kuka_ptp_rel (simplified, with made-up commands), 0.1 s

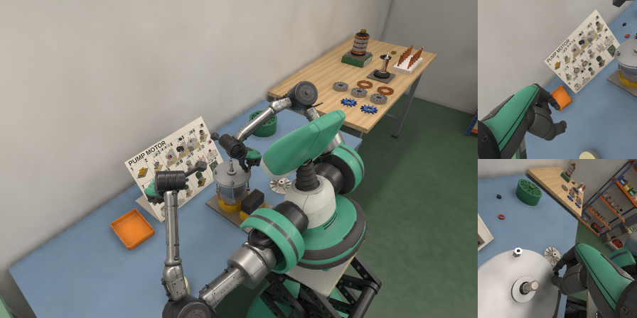R joints 151 12 -111 106 -52 109 -9, 383 -50 207, -1 0 -100, -5 -100 0, 0, tips 12 37 123, 16 58 125, 7 44 64, -10 41 57, -22 41 51. L joints 87 90 -21 122 103 -100 27, 383 329 331, -1 0 -100, -99 17 1, 14, tips 15 -27 124, 15 -68 126, 6 -44 74, -10 -40 66, -21 -40 59. Torso joints 149. Base. Camera -197 633 1056, 51 -55 -66, -75 -66 -3

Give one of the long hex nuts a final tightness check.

R: PTP_REL {A1 -0.19, A2 -0.12, A3 -0.43, A4 -0.94, A5 1.55, A6 0.06, A7 2.32}
L: PTP_REL {A1 0.03, A2 -0.12, A3 0.02, A4 0.01, A5 -0.06, A6 -0.10, A7 0.07}
L: GRIP(14.5)
